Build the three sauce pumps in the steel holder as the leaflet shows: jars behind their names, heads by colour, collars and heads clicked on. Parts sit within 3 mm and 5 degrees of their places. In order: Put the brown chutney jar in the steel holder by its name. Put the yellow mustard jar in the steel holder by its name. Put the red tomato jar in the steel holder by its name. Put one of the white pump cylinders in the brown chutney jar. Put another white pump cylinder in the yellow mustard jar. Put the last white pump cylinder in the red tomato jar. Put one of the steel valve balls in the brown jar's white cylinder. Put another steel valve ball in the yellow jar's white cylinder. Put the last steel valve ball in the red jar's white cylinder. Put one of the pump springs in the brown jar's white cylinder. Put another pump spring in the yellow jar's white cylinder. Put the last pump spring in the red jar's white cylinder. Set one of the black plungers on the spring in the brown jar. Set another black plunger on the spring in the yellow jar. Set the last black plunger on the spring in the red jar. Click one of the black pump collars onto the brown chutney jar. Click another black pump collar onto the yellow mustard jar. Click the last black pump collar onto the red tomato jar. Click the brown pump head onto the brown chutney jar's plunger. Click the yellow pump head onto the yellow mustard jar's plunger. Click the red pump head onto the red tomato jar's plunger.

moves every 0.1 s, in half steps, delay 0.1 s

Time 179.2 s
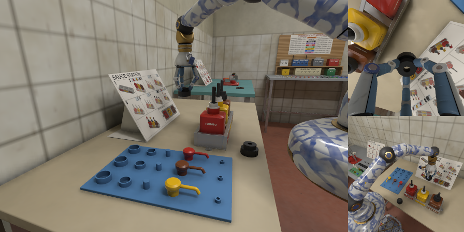C517 R515530458500600501404499528034t500477646i523513646m478513646e558453389

R565406498497502499500
R590426497
R607450496
R607480496e544450472
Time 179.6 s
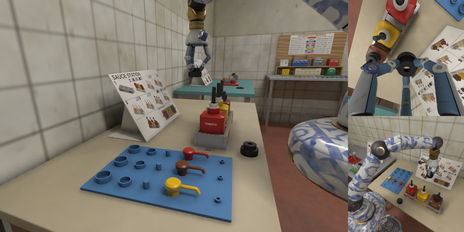C517 R528510458499600500404500529034t500477646i523514646m478513646e567441385

R591504496
R555526498
R524534500
R506524499
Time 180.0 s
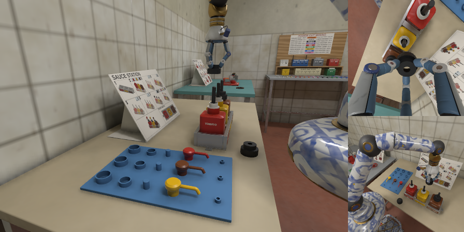C517 R547510457499600500404499529034t500477646i523514646m478513646e574433381

Rt500524488i470482481m528482482
R500500500t500518492i476486487m522486488
hold
hold
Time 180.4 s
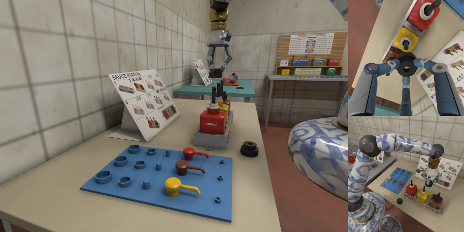C517 R548513457500600500404500529034t500477646i523514646m478513646e574433381

R506508484
R510520469
R513534463501500502500
R511544468
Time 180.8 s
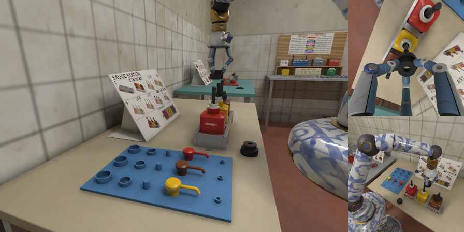C517 R548515454500600500404500529035t500477646i523513646m478513646e575432379

R506546480t500521490i473484484m526485485
R501542493t500524488i470483481m529483482
R500538500t500523489i471484483m527484484
R501538502t500519492i475486487m522486488
